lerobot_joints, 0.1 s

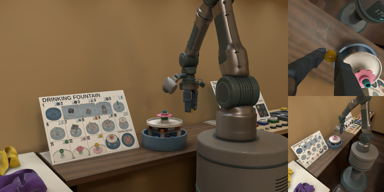R joints 24 15 127 -1 37 -27, 401 -165 166, 0 -1 -100, -7 100 -1, 30. Torso joints 180. Base. Camera -619 1073 470, 73 -67 -14, -68 -74 -1
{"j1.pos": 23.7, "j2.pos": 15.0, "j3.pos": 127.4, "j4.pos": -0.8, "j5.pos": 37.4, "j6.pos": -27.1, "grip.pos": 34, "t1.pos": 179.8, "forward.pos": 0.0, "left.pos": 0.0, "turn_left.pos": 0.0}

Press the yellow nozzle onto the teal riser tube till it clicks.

{"j1.pos": 17.1, "j2.pos": 12.8, "j3.pos": 126.6, "j4.pos": 0.2, "j5.pos": 40.6, "j6.pos": -20.0, "grip.pos": 0, "t1.pos": 179.8, "forward.pos": 0.0, "left.pos": 0.1, "turn_left.pos": 0.0}
